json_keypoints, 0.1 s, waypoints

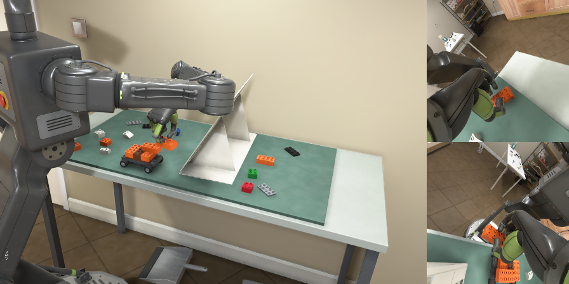R 326 -171 167, -1 0 -100, -99 -16 1, 7, tips 17 32 106, 18 63 109, 6 45 62, -10 43 55, -22 42 51. L 219 269 50, -1 0 -100, 100 0 -1, 11, tips 17 -28 106, 18 -65 107, 6 -43 74, -10 -41 66, -21 -39 60. Base. Camera -324 -979 693, 65 61 -45, 69 -72 4
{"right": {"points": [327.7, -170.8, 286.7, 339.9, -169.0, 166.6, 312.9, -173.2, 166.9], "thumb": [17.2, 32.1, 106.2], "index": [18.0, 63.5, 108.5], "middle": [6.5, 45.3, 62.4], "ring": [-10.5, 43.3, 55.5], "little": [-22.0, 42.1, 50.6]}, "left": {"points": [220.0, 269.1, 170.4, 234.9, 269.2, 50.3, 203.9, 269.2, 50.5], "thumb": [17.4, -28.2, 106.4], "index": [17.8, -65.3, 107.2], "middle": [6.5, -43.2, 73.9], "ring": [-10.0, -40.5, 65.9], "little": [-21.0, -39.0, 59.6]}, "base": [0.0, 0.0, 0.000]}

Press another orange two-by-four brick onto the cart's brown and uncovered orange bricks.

{"right": {"points": [328.5, -142.0, 276.7, 337.2, -139.7, 156.6, 317.6, -143.9, 156.8], "thumb": [18.4, 39.3, 103.2], "index": [18.7, 56.2, 105.4], "middle": [6.5, 44.5, 63.1], "ring": [-10.7, 43.6, 55.3], "little": [-21.6, 42.0, 50.6]}, "left": {"points": [219.6, 268.7, 171.0, 235.0, 269.0, 50.9, 203.0, 268.9, 51.1], "thumb": [17.4, -27.9, 106.5], "index": [17.9, -64.6, 107.2], "middle": [6.5, -43.2, 74.0], "little": [-20.6, -39.0, 59.7]}, "base": [0.1, 0.1, 0.000]}
